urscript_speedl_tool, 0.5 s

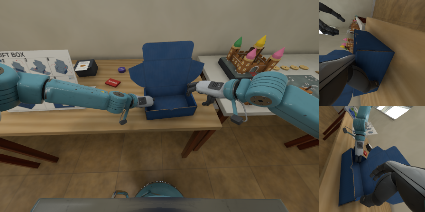R 161 347 316, -6 93 36, -80 -26 54, 60, tips 15 9 124, 21 84 125, 4 84 125. L -74 471 393, -9 78 61, -98 3 -19, 10, tips 15 -35 124, 21 -59 124, 3 -60 125. Base. Head 0 52. Camera 1300, 0 78 62, 100 0 0

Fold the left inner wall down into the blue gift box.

speedl(in_tool([0.000, 0.000, 0.000, 0.00, 0.00, 0.00]), a=5) # right
rq_move(96) # right
set_thumb([0.000, 0.000, 0.000]) # right
set_index([0.000, 0.000, 0.000]) # right
set_middle([0.000, 0.000, 0.000]) # right
speedl(in_tool([0.000, 0.000, 0.000, 0.00, 0.00, 0.00]), a=5) # left
rq_move(148) # left
set_thumb([0.000, 0.031, 0.000]) # left
set_index([0.000, -0.026, 0.002]) # left
set_middle([0.002, -0.029, 0.000]) # left
set_base([0.000, 0.000, 0.000])
set_head([0.00, 0.00])
